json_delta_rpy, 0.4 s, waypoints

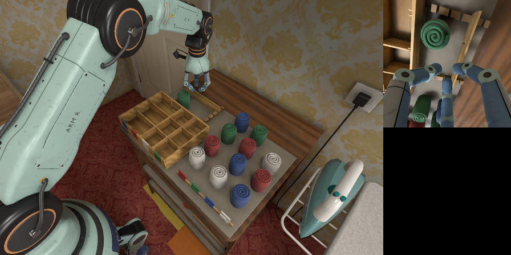R 549 261 137, -1 1 -100, 99 -11 -1, 20, tips 0 -18 147, 16 9 146, -15 9 147. Base. Camera 169 -284 684, 35 54 -77, 83 -56 -1

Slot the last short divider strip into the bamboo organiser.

{"arm": {"position": {"x": 35.0, "y": 6.6, "z": -15.6}, "rotation": {"roll": -0.5, "pitch": -0.2, "yaw": 14.5}, "thumb": {"thumb_x": 0.0, "thumb_y": -0.1, "thumb_z": 0.0}, "index": {"index_x": 0.1, "index_y": 0.0, "index_z": 0.0}, "middle": {"middle_x": -0.1, "middle_y": 0.0, "middle_z": 0.0}}}
